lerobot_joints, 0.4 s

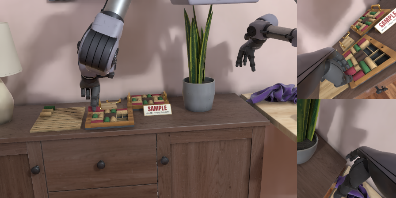R joints -37 28 137 9 -61 23, 301 -329 185, 0 1 -100, 100 0 0, 96, tips 15 -12 123, 26 105 124, 5 106 125, -16 106 122, -40 102 103. L joints -39 29 120 14 -46 7, 272 373 88, -5 10 -99, -98 18 7, 17, tips 15 -30 124, 22 -62 125, 5 -62 125, -12 -43 55, -28 -40 51. Torso joints 599. Base. Camera -1003 505 499, 92 -26 -29, -28 -96 -3
{"right_j1.pos": -37.0, "right_j2.pos": 28.0, "right_j3.pos": 137.1, "right_j4.pos": 9.0, "right_j5.pos": -61.2, "right_j6.pos": 23.1, "right_grip.pos": 100, "right_thumb_x.pos": 15.0, "right_thumb_y.pos": -12.0, "right_thumb_z.pos": 123.1, "right_index_x.pos": 25.9, "right_index_y.pos": 105.4, "right_index_z.pos": 124.4, "right_middle_x.pos": 5.0, "right_middle_y.pos": 106.3, "right_middle_z.pos": 125.3, "right_ring_x.pos": -16.1, "right_ring_y.pos": 106.2, "right_ring_z.pos": 121.7, "right_little_x.pos": -39.7, "right_little_y.pos": 102.0, "right_little_z.pos": 103.2, "left_j1.pos": -39.0, "left_j2.pos": 29.3, "left_j3.pos": 120.5, "left_j4.pos": 13.8, "left_j5.pos": -45.9, "left_j6.pos": 6.8, "left_grip.pos": 17, "left_thumb_x.pos": 15.1, "left_thumb_y.pos": -30.0, "left_thumb_z.pos": 124.5, "left_index_x.pos": 21.8, "left_index_y.pos": -61.8, "left_index_z.pos": 125.3, "left_middle_x.pos": 5.0, "left_middle_y.pos": -61.7, "left_middle_z.pos": 125.0, "left_ring_x.pos": -11.8, "left_ring_y.pos": -42.7, "left_ring_z.pos": 55.5, "left_little_x.pos": -27.7, "left_little_y.pos": -40.0, "left_little_z.pos": 50.7, "t1.pos": 599.1, "forward.pos": 0.0, "left.pos": 0.0, "turn_left.pos": 0.0}

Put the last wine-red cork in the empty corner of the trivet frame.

{"right_j1.pos": -36.9, "right_j2.pos": 28.0, "right_j3.pos": 137.0, "right_j4.pos": 9.2, "right_j5.pos": -61.1, "right_j6.pos": 23.1, "right_grip.pos": 100, "right_thumb_x.pos": 15.0, "right_thumb_y.pos": -12.0, "right_thumb_z.pos": 123.1, "right_index_x.pos": 25.9, "right_index_y.pos": 105.4, "right_index_z.pos": 124.4, "right_middle_x.pos": 5.0, "right_middle_y.pos": 106.3, "right_middle_z.pos": 125.3, "right_ring_x.pos": -16.1, "right_ring_y.pos": 106.2, "right_ring_z.pos": 121.8, "right_little_x.pos": -39.7, "right_little_y.pos": 102.0, "right_little_z.pos": 103.2, "left_j1.pos": -36.2, "left_j2.pos": 0.1, "left_j3.pos": 120.5, "left_j4.pos": 0.4, "left_j5.pos": -52.4, "left_j6.pos": -13.2, "left_grip.pos": 2, "left_thumb_x.pos": 16.2, "left_thumb_y.pos": -42.0, "left_thumb_z.pos": 121.4, "left_index_x.pos": 20.8, "left_index_y.pos": -55.5, "left_index_z.pos": 123.5, "left_middle_x.pos": 5.0, "left_middle_y.pos": -57.2, "left_middle_z.pos": 123.2, "left_ring_x.pos": -11.7, "left_ring_y.pos": -42.9, "left_ring_z.pos": 55.2, "left_little_x.pos": -27.5, "left_little_y.pos": -40.2, "left_little_z.pos": 50.5, "t1.pos": 599.1, "forward.pos": -0.1, "left.pos": 0.2, "turn_left.pos": 0.0}
